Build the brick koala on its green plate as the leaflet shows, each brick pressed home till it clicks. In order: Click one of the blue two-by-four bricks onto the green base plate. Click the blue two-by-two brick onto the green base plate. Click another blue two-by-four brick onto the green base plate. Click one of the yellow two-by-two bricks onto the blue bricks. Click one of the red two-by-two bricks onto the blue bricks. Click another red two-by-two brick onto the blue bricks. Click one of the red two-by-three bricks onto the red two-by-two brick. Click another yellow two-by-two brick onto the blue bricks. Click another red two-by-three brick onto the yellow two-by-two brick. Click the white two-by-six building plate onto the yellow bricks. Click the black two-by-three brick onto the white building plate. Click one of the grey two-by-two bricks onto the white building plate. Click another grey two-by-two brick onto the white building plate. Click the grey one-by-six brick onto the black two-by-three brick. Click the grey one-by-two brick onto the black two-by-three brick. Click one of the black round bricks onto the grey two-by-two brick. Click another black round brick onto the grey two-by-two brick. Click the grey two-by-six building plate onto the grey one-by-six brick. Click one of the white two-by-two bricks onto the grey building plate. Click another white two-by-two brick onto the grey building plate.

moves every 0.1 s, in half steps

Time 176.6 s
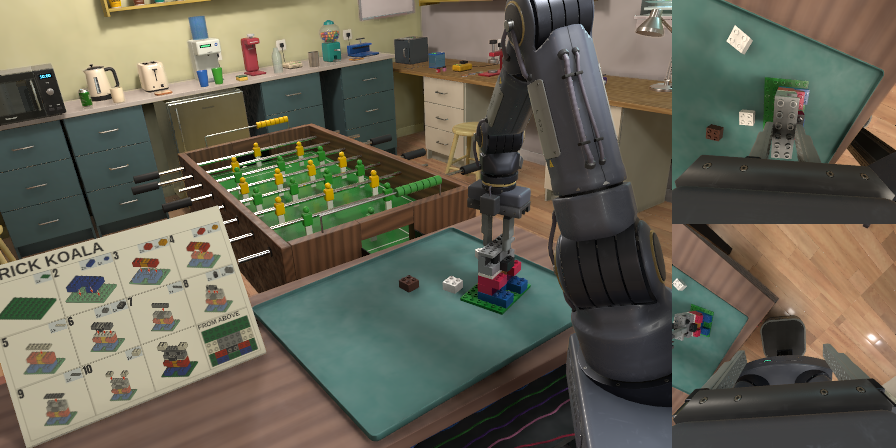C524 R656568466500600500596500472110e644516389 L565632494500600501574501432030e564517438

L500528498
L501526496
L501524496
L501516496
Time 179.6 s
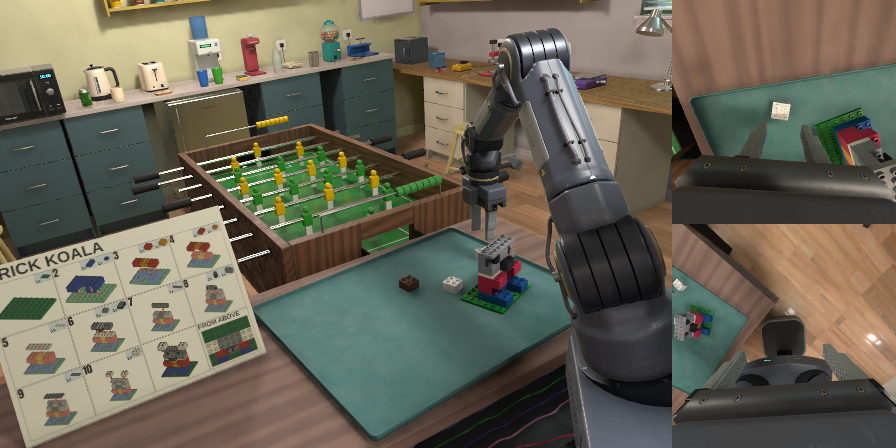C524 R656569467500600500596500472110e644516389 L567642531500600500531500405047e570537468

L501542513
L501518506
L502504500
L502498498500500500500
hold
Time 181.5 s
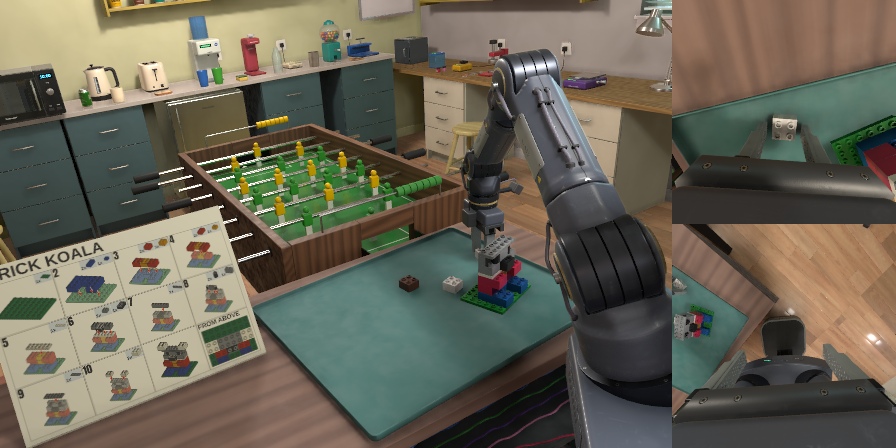C524 R656568466500600500596500472110e644516389 L567657533500600500524500403042e570545475

L502498498500500500460
L502496498500500500469
hold
L501498496
hold
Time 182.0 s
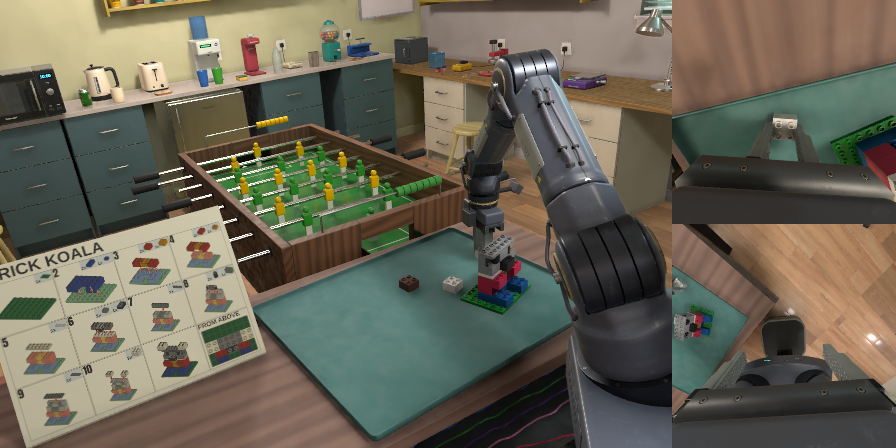C524 R656568466500600500596500472110e644516389 L567657533500600500524500403030e570545475

L500498498
hold
hold
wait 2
L500474498
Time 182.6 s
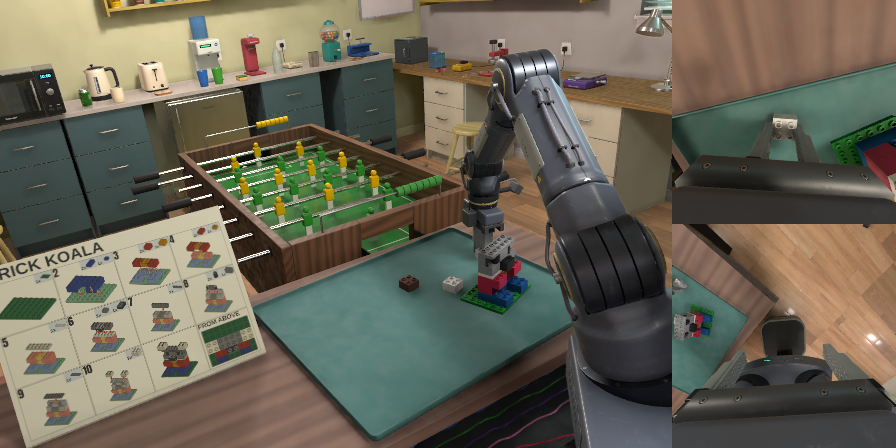C524 R656568466500600500596500472110e644516389 L567657533500600500524500403030e570545475

L501446496500496500500
L502416490500484500500
L504402480500472500500
L508398465500464500500
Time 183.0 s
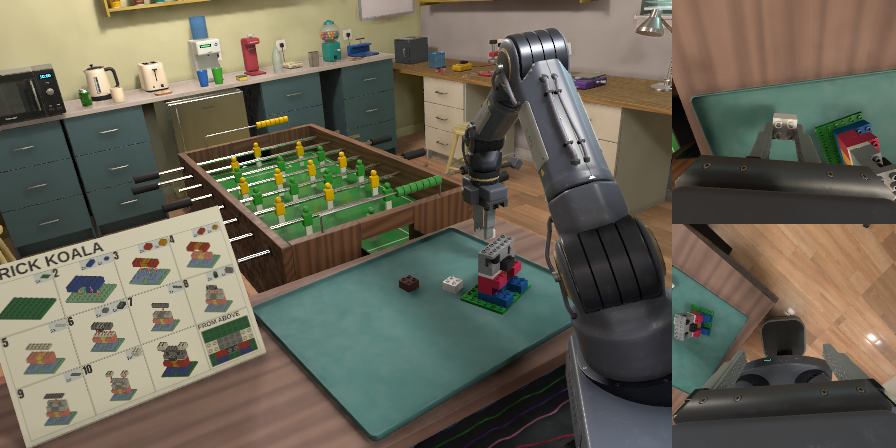C524 R656568466500600500596500472110e644516389 L567640531500600501537500407030e570537468

L510410447500462500500
L512424429500460500500e508440428
L514438417500460500500
L516456407498462500500
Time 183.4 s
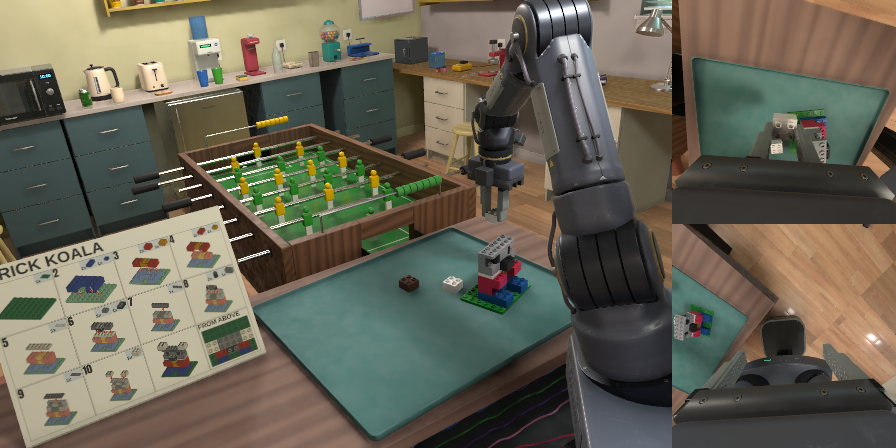C524 R656568466500600500596500472110e644516389 L570625516500600501562501421030e570524452

L514476407498466502500
L513496423498476500500
L510508447500488500500
L504510472
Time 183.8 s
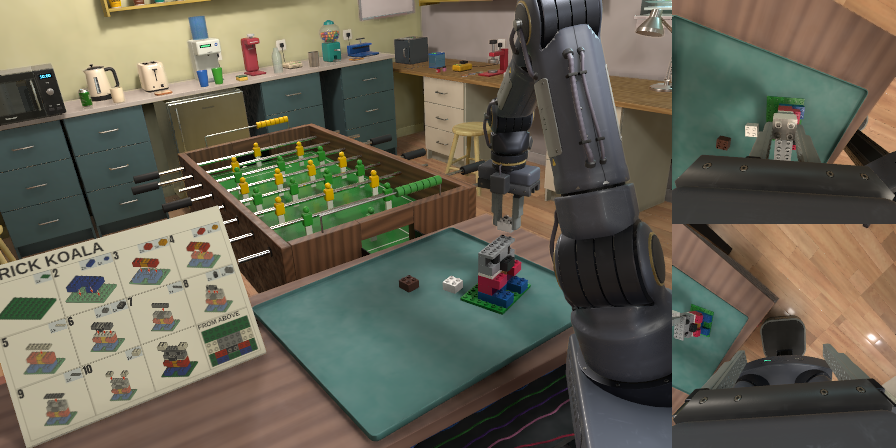C524 R656568466500600500596500472110e644516389 L572625502500600501573500432030e568518440

hold
L501498496
L502498498500500500500
hold
L502498498
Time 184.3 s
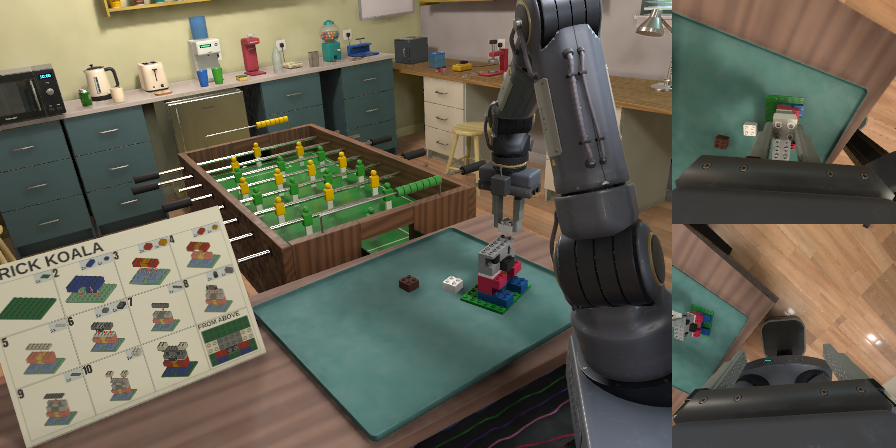C524 R656568466500600500596500472110e644516389 L572625501500600500573500432030e568517440

hold
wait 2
L500506498
L500514498
L500512498
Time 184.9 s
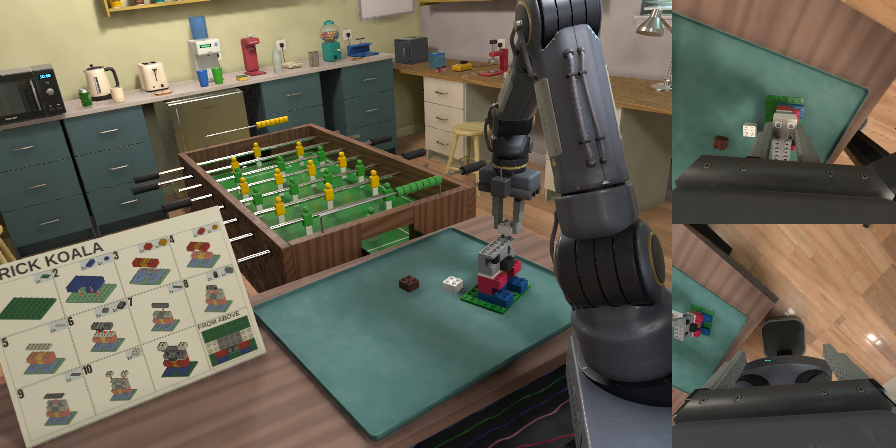C524 R656568466500600500596500472110e644516389 L572626501500600500573500432030e568518441

L501506496
L501502496
L500502498
L500506498
